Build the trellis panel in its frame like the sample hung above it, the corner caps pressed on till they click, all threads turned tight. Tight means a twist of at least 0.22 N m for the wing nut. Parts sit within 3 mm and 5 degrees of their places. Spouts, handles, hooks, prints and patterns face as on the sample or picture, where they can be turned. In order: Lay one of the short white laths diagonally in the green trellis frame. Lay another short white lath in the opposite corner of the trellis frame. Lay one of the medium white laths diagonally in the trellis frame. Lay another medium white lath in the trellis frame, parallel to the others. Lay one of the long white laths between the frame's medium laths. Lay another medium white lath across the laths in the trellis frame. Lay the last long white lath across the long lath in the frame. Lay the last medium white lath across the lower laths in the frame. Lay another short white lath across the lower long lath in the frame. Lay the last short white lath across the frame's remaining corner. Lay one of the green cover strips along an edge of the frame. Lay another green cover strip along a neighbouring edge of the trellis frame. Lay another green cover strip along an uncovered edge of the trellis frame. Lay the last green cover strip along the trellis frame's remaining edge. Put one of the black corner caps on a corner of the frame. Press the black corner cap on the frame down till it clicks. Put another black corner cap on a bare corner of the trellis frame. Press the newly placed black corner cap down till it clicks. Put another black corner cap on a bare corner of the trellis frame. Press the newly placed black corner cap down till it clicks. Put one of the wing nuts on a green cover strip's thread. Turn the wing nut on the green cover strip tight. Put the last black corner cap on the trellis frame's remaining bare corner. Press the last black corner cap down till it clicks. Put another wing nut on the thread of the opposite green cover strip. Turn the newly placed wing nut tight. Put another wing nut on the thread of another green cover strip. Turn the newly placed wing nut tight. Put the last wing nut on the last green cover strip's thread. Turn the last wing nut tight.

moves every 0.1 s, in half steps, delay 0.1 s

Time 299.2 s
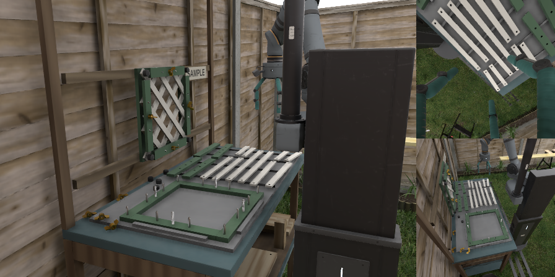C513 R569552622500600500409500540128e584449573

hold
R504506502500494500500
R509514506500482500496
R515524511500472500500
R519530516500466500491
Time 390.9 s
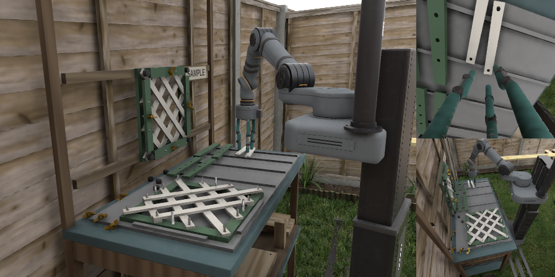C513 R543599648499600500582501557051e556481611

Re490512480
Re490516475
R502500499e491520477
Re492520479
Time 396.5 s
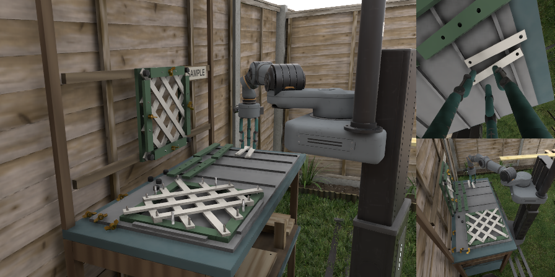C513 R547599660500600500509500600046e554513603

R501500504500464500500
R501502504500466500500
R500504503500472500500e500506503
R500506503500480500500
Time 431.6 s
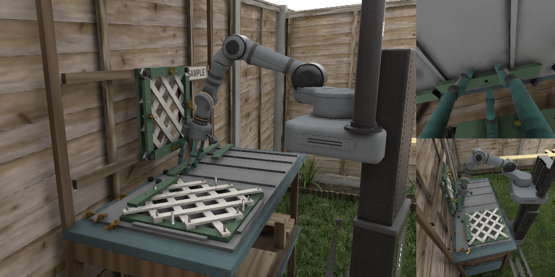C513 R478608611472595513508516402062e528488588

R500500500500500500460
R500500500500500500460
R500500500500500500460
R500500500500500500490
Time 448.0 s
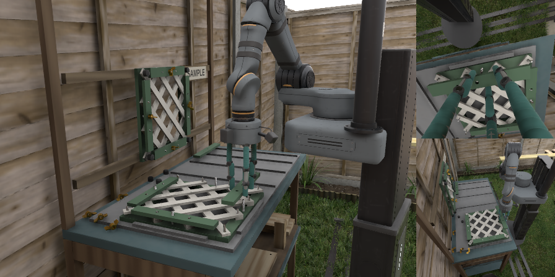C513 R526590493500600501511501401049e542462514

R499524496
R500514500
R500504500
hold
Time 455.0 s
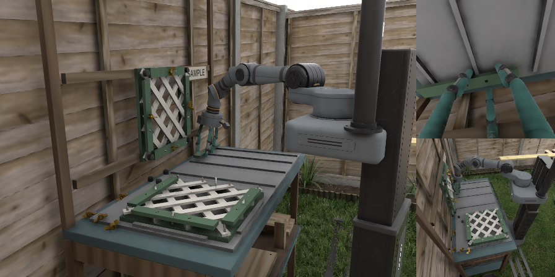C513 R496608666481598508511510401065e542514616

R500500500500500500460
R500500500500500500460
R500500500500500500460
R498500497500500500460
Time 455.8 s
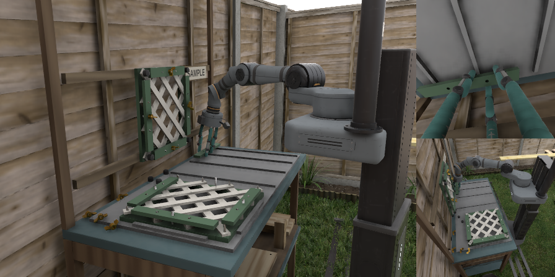C513 R496608666481598508511510401051e542514616

hold
R501490494
R504476492
R513450488
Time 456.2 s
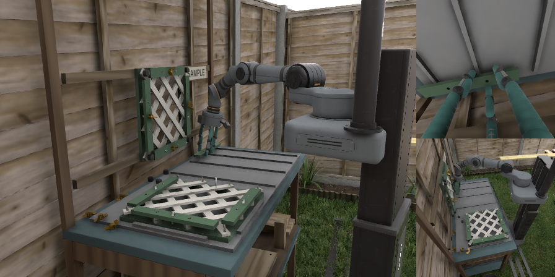C513 R496607666481598508511510401051e543513616

R525432487
R531424478500496500500e535416490
R532430462499490498500
R530446439499480496500
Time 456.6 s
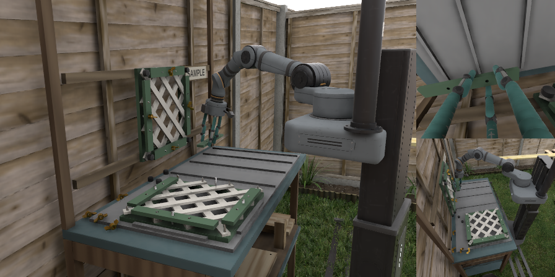C513 R501592662480598508513511401051e547497614

R523466419499470496500
R516484409498466494500
R515494405498464494500
R513500406498464494500
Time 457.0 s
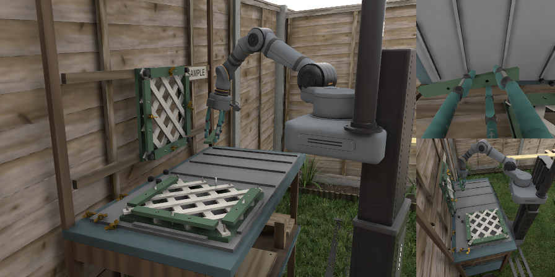C513 R506586644482598505534511407051e553481607

R512500405498464497500
R512500405498464497500
R513500406498464497500
R512502407498464497500
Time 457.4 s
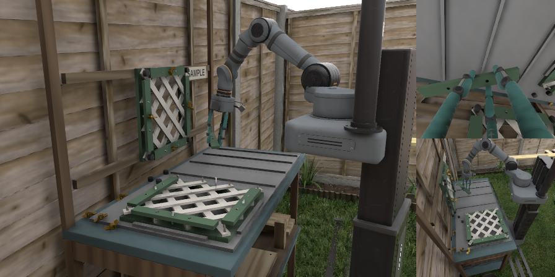C513 R509586623484599500559509420051e554473598

R512502407498464497500
R512500405498464497500
R513498406497464500500
R512500407497464500500
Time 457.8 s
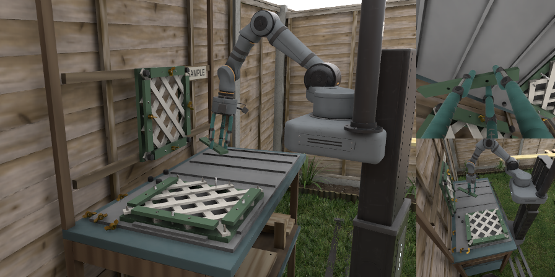C513 R512586603486599495579508439051e554468588

R513500406497464500500
R512500407497464500500
R512500407496466501500
R513500406496466501500
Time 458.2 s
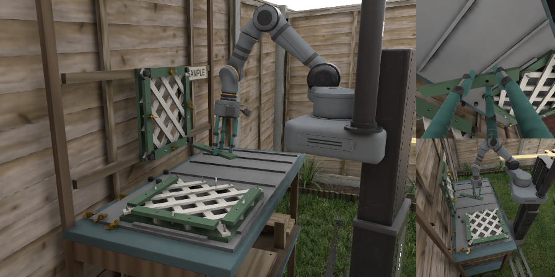C513 R514586582488599491592508463051e554464579

R513498406496464501500
R511498406496464501500
R511500406497464502500
R512502407495464504500
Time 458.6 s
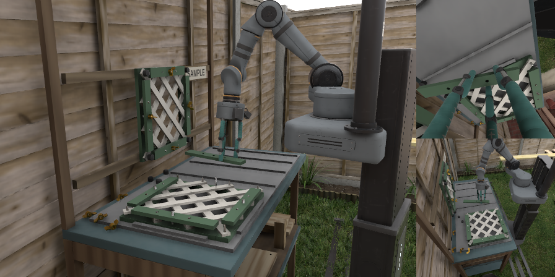C513 R517586561490599486599508489051e554462569

R512506415495468504500
R508524443497478502500
R503540473497490500500
R500538493
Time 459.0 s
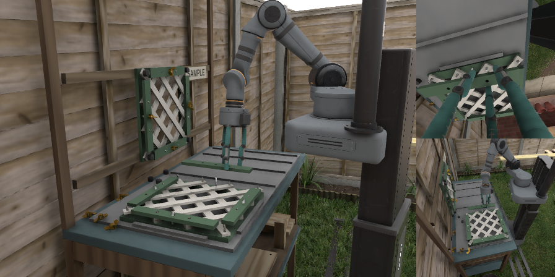C513 R520590546492598482599510509051e553464560

R498526501498500501500
R498512501
R500504500
hold
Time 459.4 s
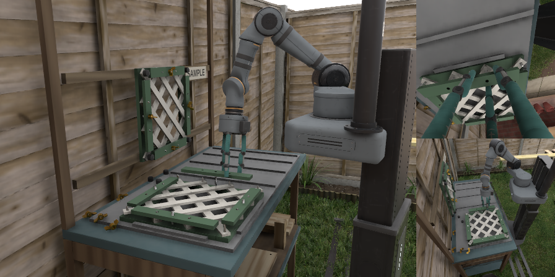C513 R519595545492598481599510510051e551469559

hold
hold
hold
R500506500
R501512502
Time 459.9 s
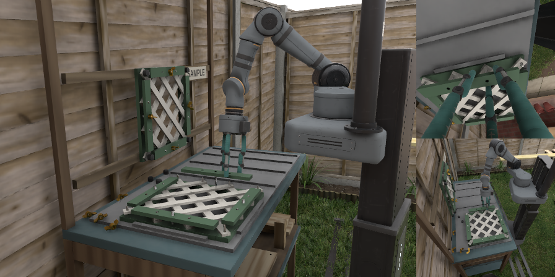C513 R519595545492598481599510510051e551469559

R501514502
R500514500
R500518500
R500522500
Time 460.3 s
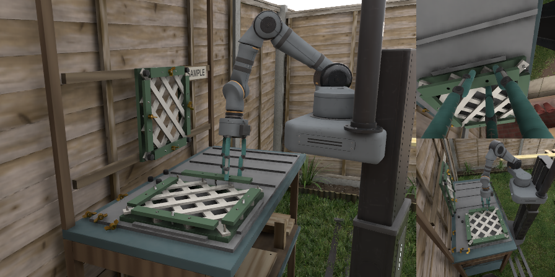C513 R519598546492598481599510510051e550472559

R500520500
R501516502500500503511
R500510500
R500502500500500500500
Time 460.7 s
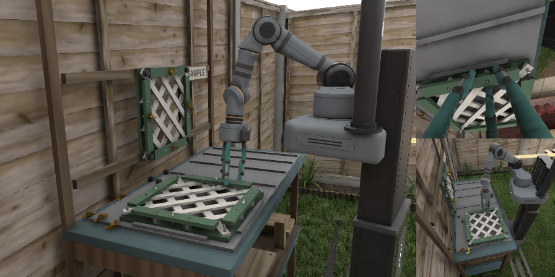C513 R519603546491598481599511510056e550477559

hold
hold
hold
hold
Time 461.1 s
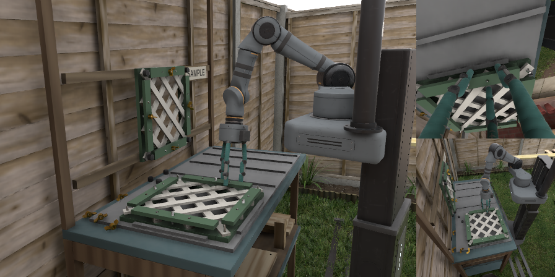C513 R519603546492598481599510510062e550476559

R501488502
R502476506500498500500
R499464516504494502500
R493460525509488506492
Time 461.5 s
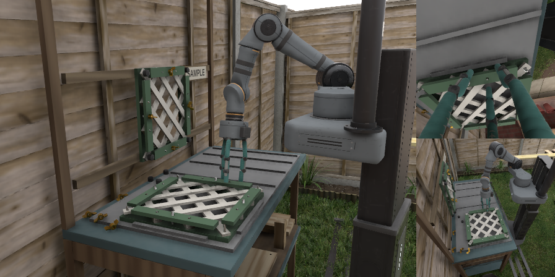C513 R519599547491598482599511511062e551474560

R485472531516482508500
R479490535520478510479
R473500537522474514500
R471500538522474516485
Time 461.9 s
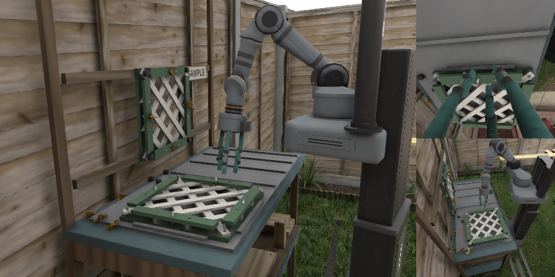C513 R515594555485599494594517530043e551467560

R471500538520476518500
R471500541519476519500
R467500544520476520500
R467498546520478520500
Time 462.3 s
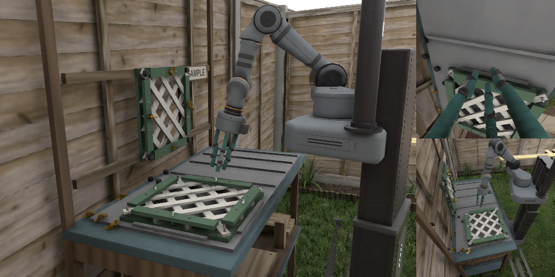C513 R509594563473596502585523547036e550467561

R465498547519478523500
R463498551516480525500
R462498553514480527500
R458496555513480528500
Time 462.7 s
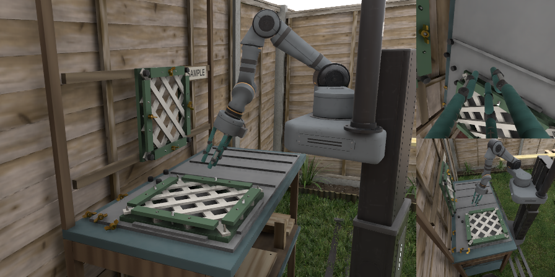C513 R501593573455589509571529564036e551470564

R457496556511482529500
R457496556510484530500
R460496554508484531500
R464496549509486533500
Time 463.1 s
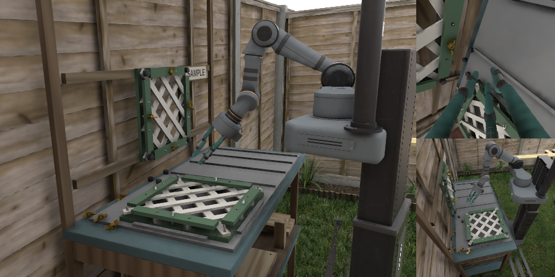C513 R491592585436576508554537575036e552478574

R469496542509488533500
R473496534509490533500
R472500530512492533500
R468506528511494532500
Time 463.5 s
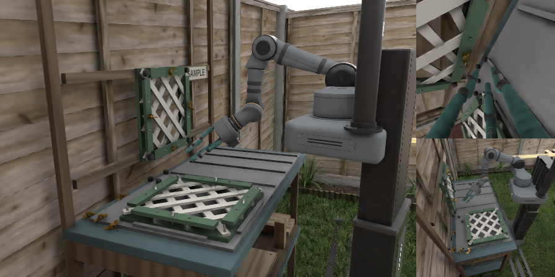C513 R484592594419558506537543582036e555489584

R462516520507496520500
R458524511504500509500
R455528503
R458530503
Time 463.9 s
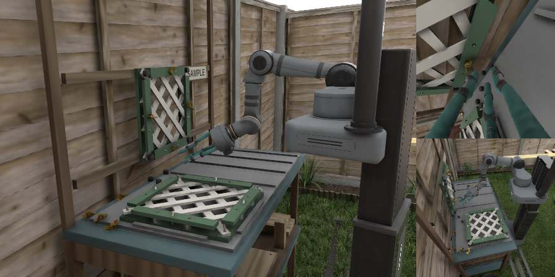C513 R476596597412547506529543585036e553502588

R459530505
R461530504
R468522501
R478514501500500500500
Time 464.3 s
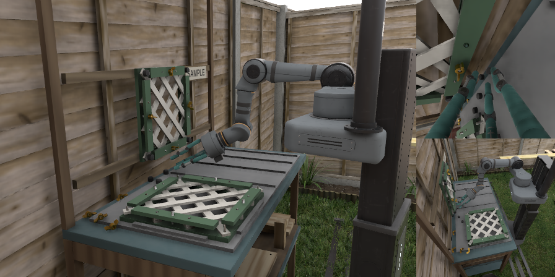C513 R467602598412547506529543585036e547510587

R488506501
hold
hold
hold
R501500502500494503500
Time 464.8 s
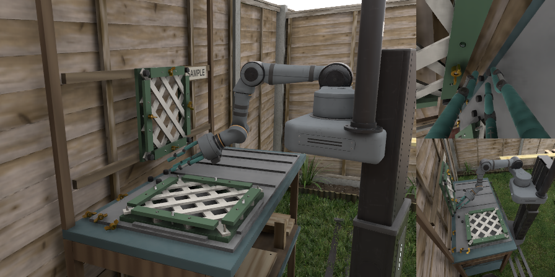C513 R465603598412546506529543585036e545512587

R502500506497488507500
R503500510498480511500
R501500509498476514500
R491504504498482511500
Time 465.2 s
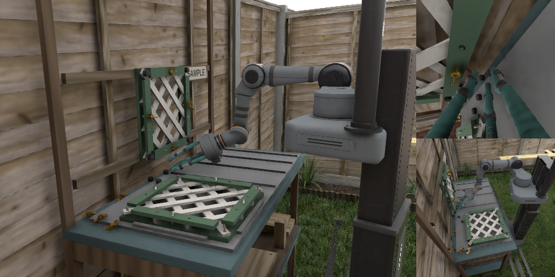C513 R465603599409541496517545587036e548518595

R479510498
R471512494501498502500
R472512496
R477508499
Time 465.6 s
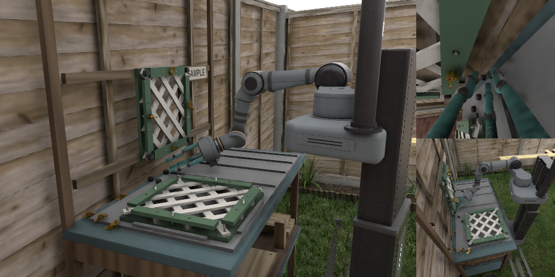C513 R461605599408537490509546588036e547522596

R483506500
R491504501
hold
hold
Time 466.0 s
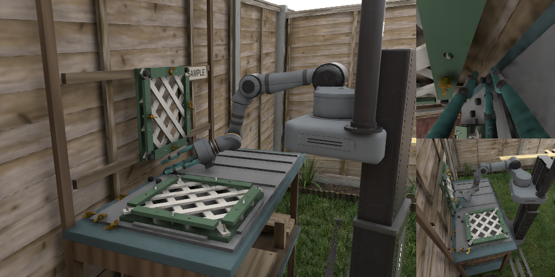C513 R457607599408537490509546588036e544524595

R502500499500500500486
hold
hold
hold
hold
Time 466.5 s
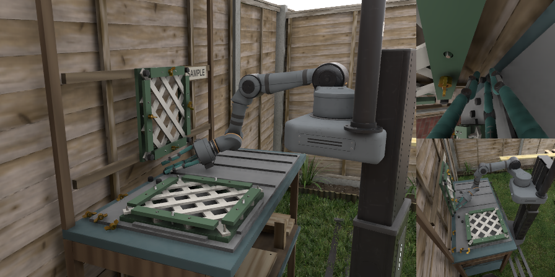C513 R457607599408537490510546588028e544524595

hold
R498500501500500500493
R498500501500500500504
R500500500
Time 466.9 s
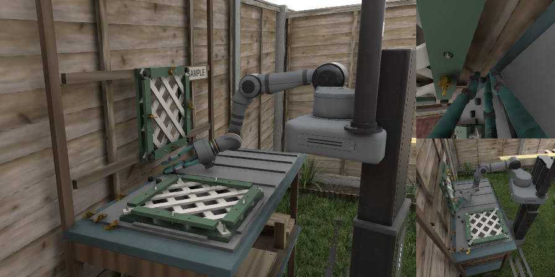C513 R457607599408537490510546588027e544524595

hold
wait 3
R502492499500500510500
R506482498499500518500
R526476496498500514500
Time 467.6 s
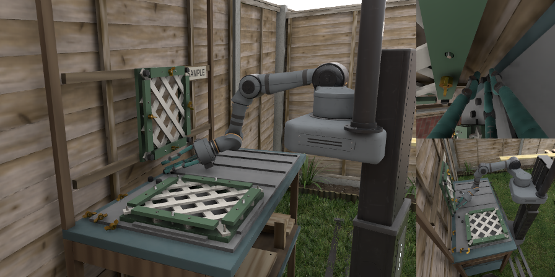C513 R457606599407535490508547588027e545525595

R549474492497500507500
R567468486
R575466485
R577466484
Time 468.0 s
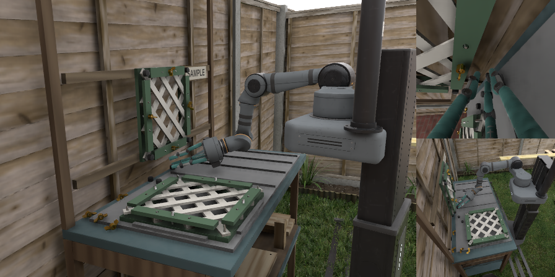C513 R467600597405529491506548588027e551522596

R577466481
R577466476
R570466467500496500500
R538472443500496497500
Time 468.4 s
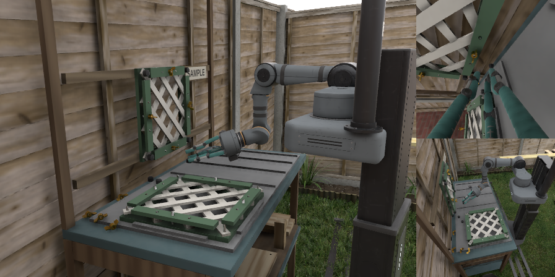C513 R484592593405529491506548588027e561513596

R503480419502494496500e489470441
R471492405501494494500
R457498403501496494500
R448500404501496494500
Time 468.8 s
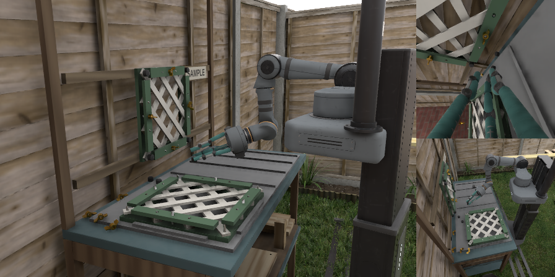C513 R487588577406531488504547588027e559506585

R446502406501496494500
R448500404501496494500
R448498404501496494500
R449500406501494494500
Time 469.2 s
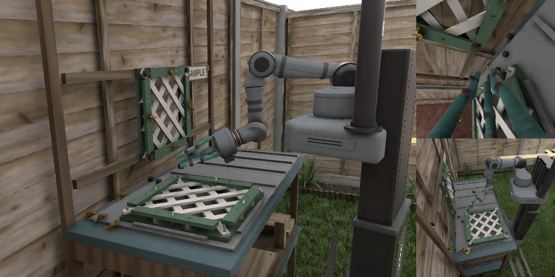C513 R475588556408535485504546589027e548503567

R449500406501494494500
R450500408501496494500
R449498406501496494500
R449498406501496494500
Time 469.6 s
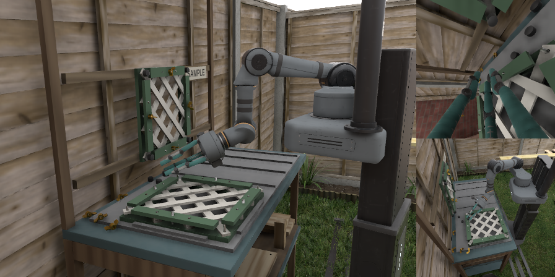C513 R464588535410539482502546589027e541501550

R449500406503496493500
R449500406501494494500
R450500408501494494500
R450500408502496496500
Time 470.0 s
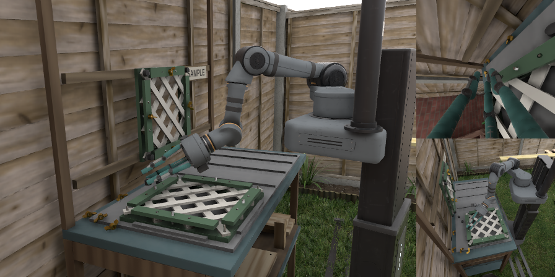C513 R452588514412543479501545589027e535500537

R452500414502496496500e481510454
R463510433500496497500
R477518458500498497500
R487520482
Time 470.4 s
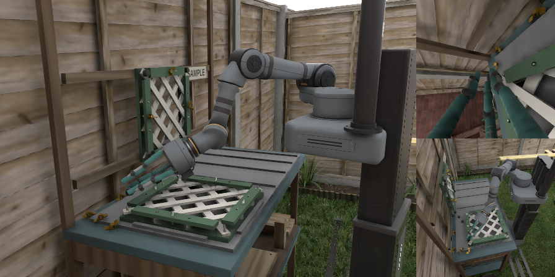C513 R442589496415547476499544590027e530503527

R498518497
hold
R501502502
hold
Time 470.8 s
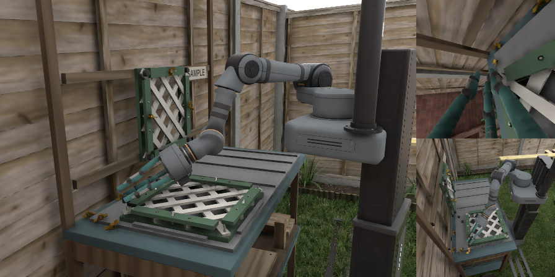C513 R441592493415547476499544590027e528506525

R498502501
hold
hold
R501506502
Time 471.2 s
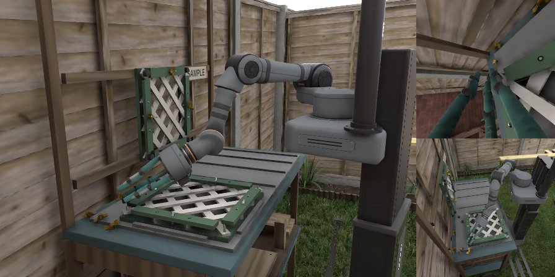C513 R441593493415547476499544590027e528506525

R501514502
R501516502
R501514502
R501512502
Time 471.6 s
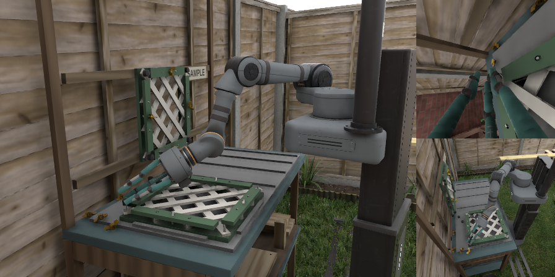C513 R441595494415547476499544590027e528508525

R500510500
hold
hold
hold
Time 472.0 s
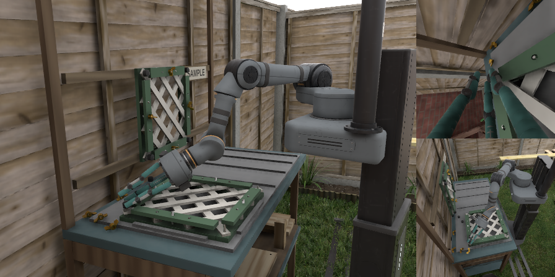C513 R441597494415547476499544590027e527510525

R500502500500500500510
R500500500500500500508
R500500500
hold
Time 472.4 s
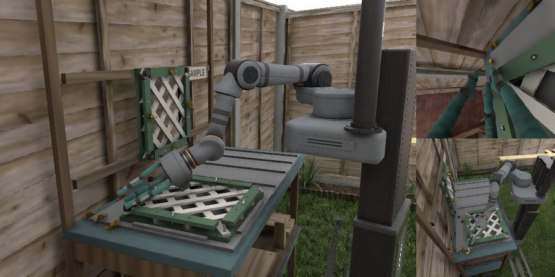C513 R441597494415547476499544590035e527510525

hold
hold
R506488501
R508478501498500497500
R507478503495506486500
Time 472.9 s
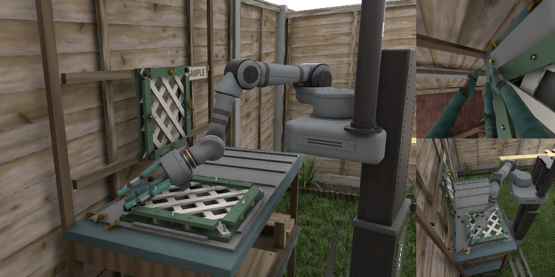C513 R441596494415547476499544590035e528509525

R502488503491510474497
R498496501489512471500
R497502500489514468495
R497502500489516468500
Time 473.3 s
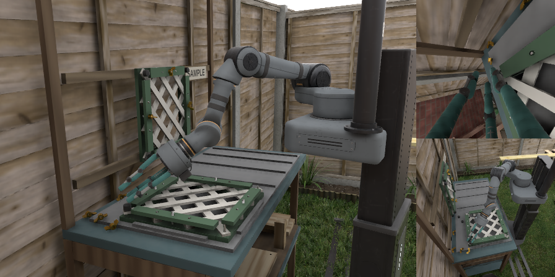C513 R442593494422558478512549587032e527500525

R497500500490516470500
R497502500492516469500
R497504500492518469495
R498504497493520470500
